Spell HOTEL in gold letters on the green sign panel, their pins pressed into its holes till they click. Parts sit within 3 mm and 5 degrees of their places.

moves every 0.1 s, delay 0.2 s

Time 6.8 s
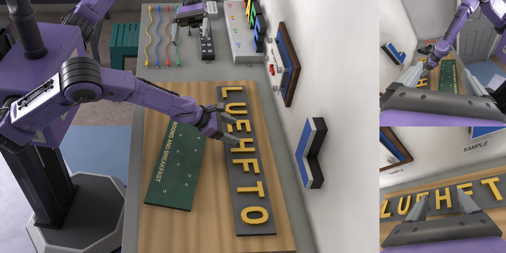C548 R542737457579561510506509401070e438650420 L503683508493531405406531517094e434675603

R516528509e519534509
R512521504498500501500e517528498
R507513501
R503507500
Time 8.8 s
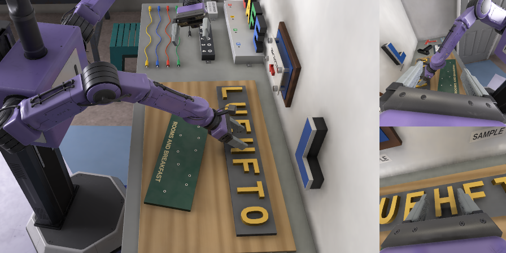C548 R550751462576564503505500400070e446665433 L503683507493531405406531517094e434675603

R503518500e510523490
R502511499
hold
R499503499
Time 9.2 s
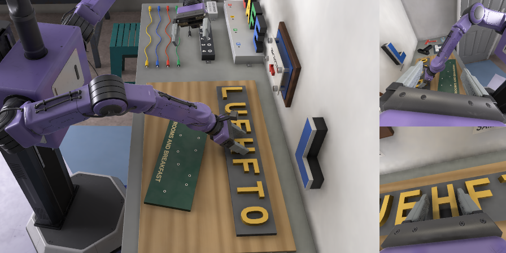C548 R552757462576565503504500400070e449672429 L503683507493531405406531517094e434675603

hold
hold
R498501500500500500460
R498501500500500500460
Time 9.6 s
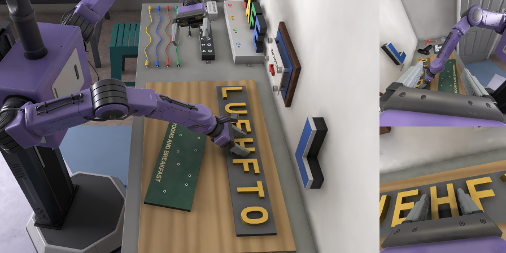C548 R553759462576564503505500400070e450673428 L503683507493531405406531517094e434675603

R498501500500500500460
R498500500500500500490
R498499500500500500490
R498493500500500500490
R497484500
R492474503500501499500
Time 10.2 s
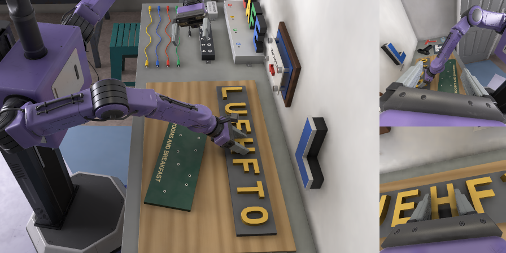C548 R553759462576565503505500400056e450673428 L503683507493531405406531517094e434675603

R485468509500502499500
R470472520500504500500e488474504
R456481531500507500500e489477506
R446491539500508500500e492485505
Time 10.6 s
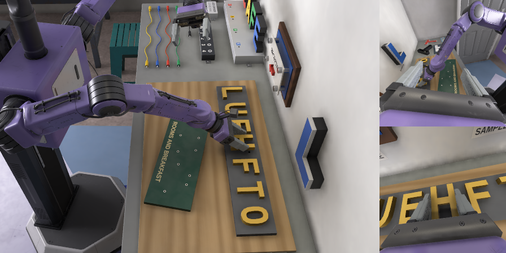C548 R551753463577564503504500400056e448669428 L503683507493531405406531517094e434675603

R442497543500509500500e494491507
R443499542500509500500e497497508
R445500540500509500500e499501509
R449501537500508500500e501504510
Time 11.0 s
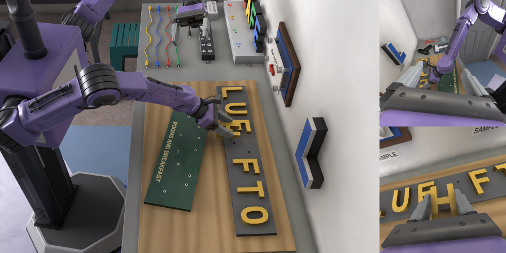C548 R538748473577564497496500400056e444662430 L503683507493531405406531517094e434675603

R454502533500507500500e502507511
R460505529500506500500e504511511
R466508524500505500500e505513509
R472510520500505500500e507517507
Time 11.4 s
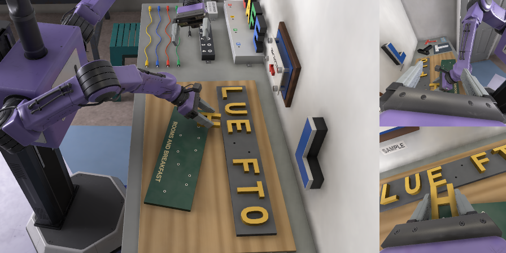C548 R522748484576564491488500401056e444661433 L503683507493531405406531517094e434675603

R477511516e508518504
R483511512500503500500e508518502
R488509509e507516501
R492506505
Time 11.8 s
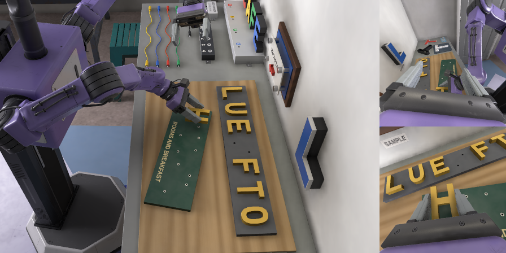C548 R514750490575564487483500401056e445665435 L503683507493531405406531517094e434675603

hold
hold
hold
hold
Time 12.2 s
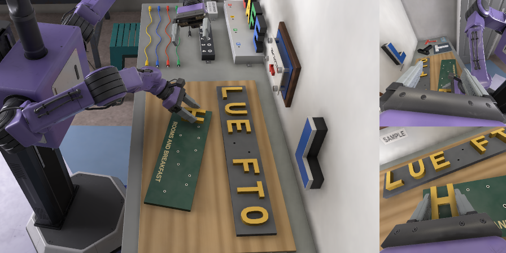C548 R510753493575564485481500402056e447668436 L503683507493531405406531517094e434675603

hold
hold
R500500500
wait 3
R499504500
R499507500e505511497
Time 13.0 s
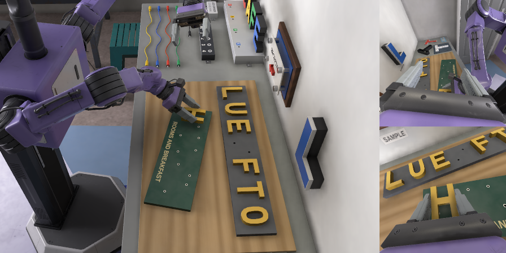C548 R510753493575564485481500402056e447669436 L503683507493531405406531517094e434675603

R499510500e507515495
R499511500e507516494
R500510499
R499510499
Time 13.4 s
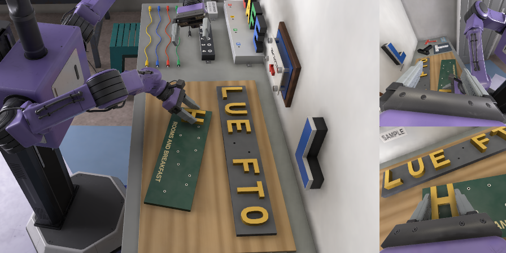C548 R510754493575564485481500402056e447670435 L503683507493531405406531517094e434675603

R499510500
R498512500
R499513500
R499513500e505515498
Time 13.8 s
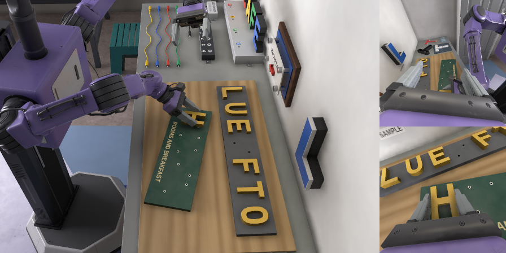C548 R510758493575564485481500402056e449674435 L503683507493531405406531517094e434675603

R500513500500500501500e506517495
R499516500e506519494
R500517500
R500519500
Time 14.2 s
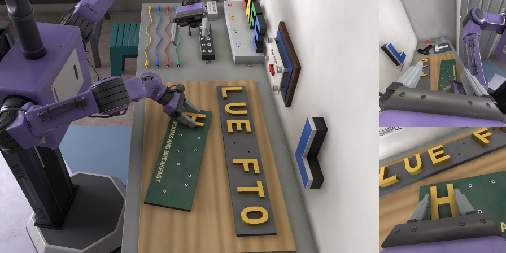C548 R510759493576564485481500402056e450676435 L503682507493531405406531517094e434675603

R500518499500500502500
hold
R500513500500500501500
R499507500
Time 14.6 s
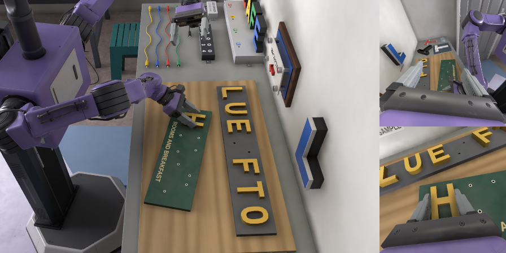C548 R510759493575564485481500402056e450678434 L502682507493531405407531517094e434675603

R499503500
R499499500500500500500
hold
hold
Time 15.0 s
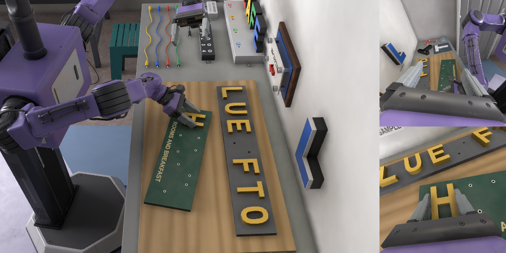C548 R510759493575564485481500402056e450678434 L503683507493531405406531517094e434675603

hold
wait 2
R499499500500500500514
hold
hold
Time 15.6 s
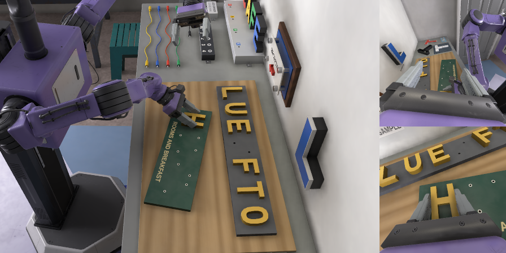C548 R510759493575564485481500402056e450677433 L503683507493531405406531517094e434675603

R499499499
R499493500
R500485498
R502476491500499500500
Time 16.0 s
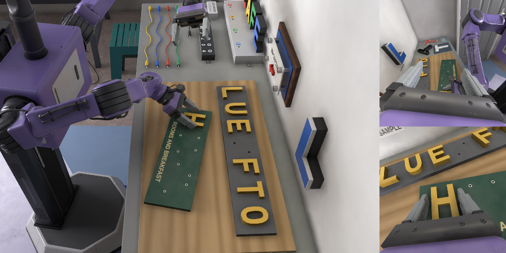C548 R510759493575564485481500402070e450677433 L503683507493531405406531517094e434675603

R507470480500498500500
R514474463500497500500
R520483449500496500500
R524493438500495500500
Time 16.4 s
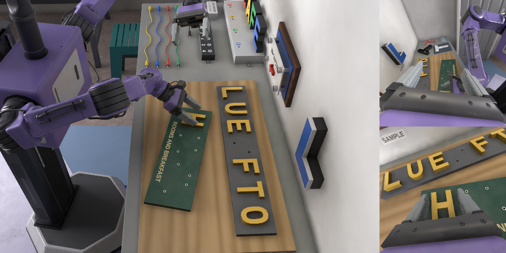C548 R511752490575564486482500402070e449673430 L503683508493531405406531517094e434675603

R526498433500495500500
R527499431500495500500
R527500430500495500500e488501443
R527499430500494500500
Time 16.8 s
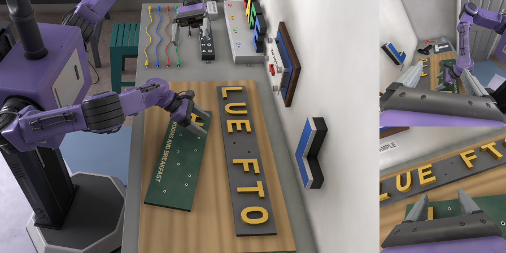C548 R519749472576564490487500401070e448670414 L503683507493531405406531517094e434675603

R527500430500494500500
R527500430500494500500
R527500431500495500500
R526500430500495500500
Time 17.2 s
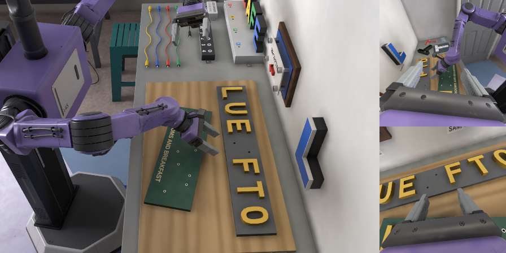C548 R528748451576564495493500400070e444670396 L503683507493531405406531517094e434675603

R526500431500495499500
R526500430500494499500
R527500431500494499500
R527501432500494500500
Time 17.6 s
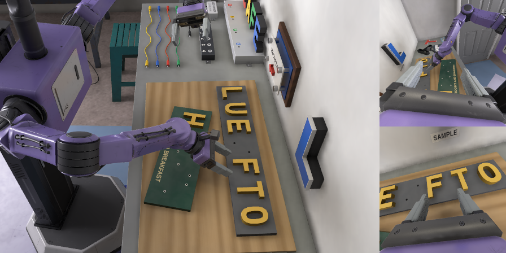C548 R537748431576565499499500400070e439673383 L503683507493531405406531517094e434675603

R526502434500495500500
R524504440500495499500
R522507447500496499500
R519508456500497499500
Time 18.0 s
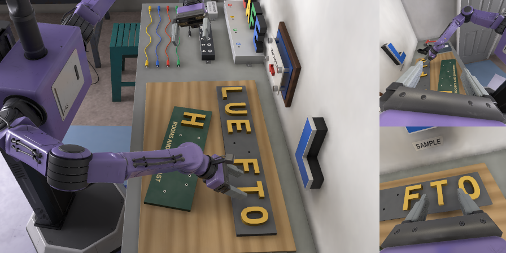C548 R545749410576565504505500400070e434676375 L503683507493531405406531517094e434675603

R517509464500498499500
R512508474500498499500e508511505
R508507482e507509505
R504504489
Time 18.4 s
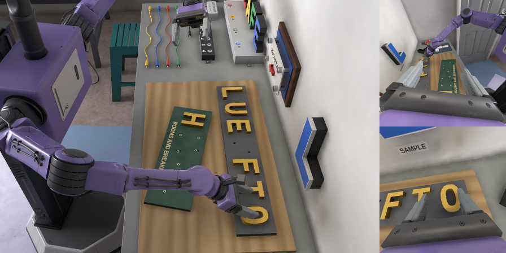C548 R552751397576564507508500400070e435679375 L503683507493531405406531517094e434675603

hold
hold
hold
hold
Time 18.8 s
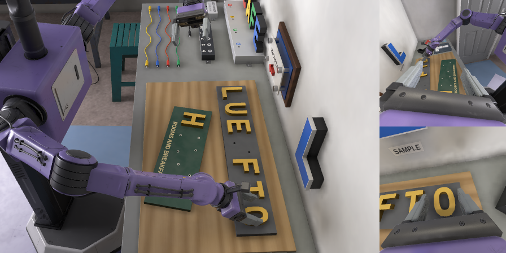C548 R554752393576564507509500400070e436681375 L503683507493531405406531517094e434675603

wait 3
R497501502
hold
hold
R497500502
hold
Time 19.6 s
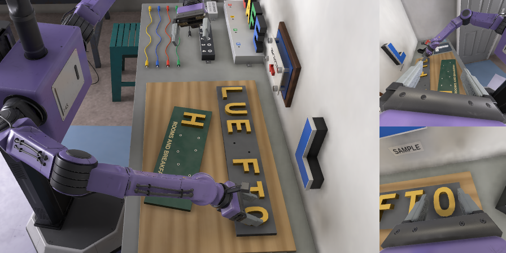C548 R554752393576564507509500400070e436681375 L503683507493531405406531517094e434675603

hold
hold
R499505501
R501510501
R502515501
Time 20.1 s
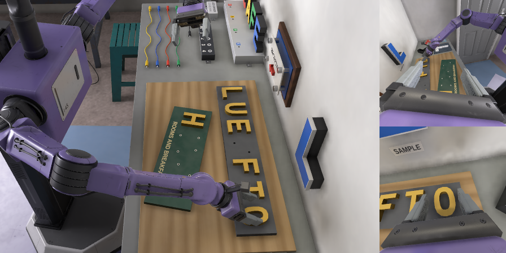C548 R554752393576564507509500400070e436680375 L503683507493531405406531517094e434675603

R503517502
R502516502
R501513502
R500508501
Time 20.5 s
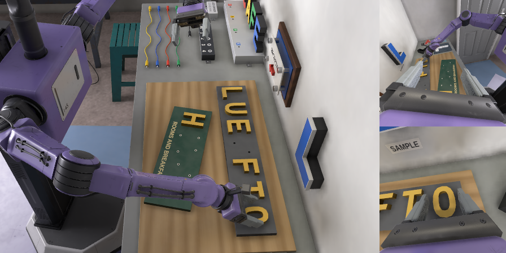C548 R555756393576564507509500400070e437683376 L503683507493531405406531517094e434675603

hold
hold
hold
hold
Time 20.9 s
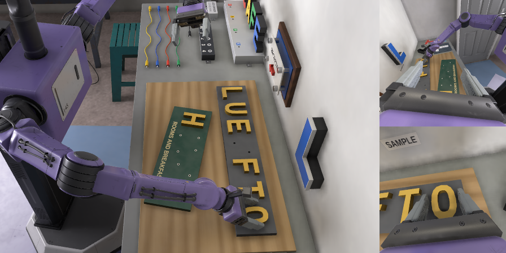C548 R556759393576564507509500400070e439685377 L503683507493531405406531517094e434675603

R497501501500500500460
R497501501500500500460
R497501501500500500460
R498501501500500500490
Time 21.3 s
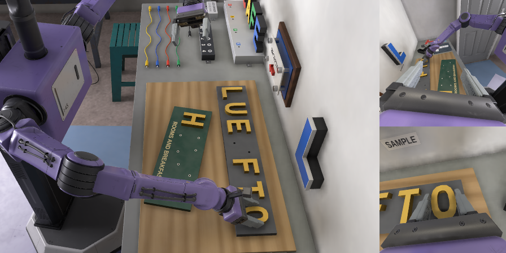C548 R556759393576564507509500400057e439685377 L503683507493531405406531517094e434675603

R498497501500500500490
R498490501500500500490
R496480504
R493469509500501500500
R486468521500502500500
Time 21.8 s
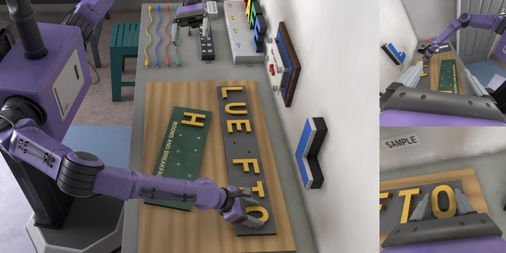C548 R556758393576564507509500400057e438685377 L503683507493531405406531517094e434675603

R477476536499504500500
R469486550499505500500
R463494559500506500500
R461497562500506500500
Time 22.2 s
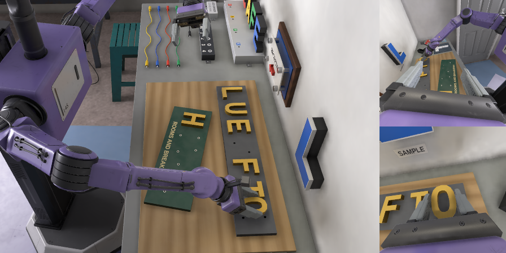C548 R553749398576564506508500400057e436677377 L503683507493531405406531517094e434675603

R461499564500506499500
R461499564500506499500
R461500565500506499500
R461500565500506500500
